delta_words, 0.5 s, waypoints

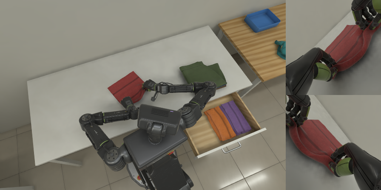R -1 1231 634, -18 97 18, -79 -25 56, 0, tips 20 46 121, 23 62 127, 5 58 125, -13 52 122, -28 54 110. L -139 1231 515, -18 96 21, 37 27 -89, 0, tips 18 -46 121, 20 -62 127, 4 -56 125, -13 -51 122, -28 -53 109. Base. Camera 2066, -2 90 43, 100 2 0

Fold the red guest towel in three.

R left 14 up 36 away 17 tipnear 2 tipright 2t501529482i496472488m500487494r500499500l500500500 L left 13 up 35 away 17 tipnear 3 tipright 3t503470482i500528488m500513494r500500500l500500500 B500500500
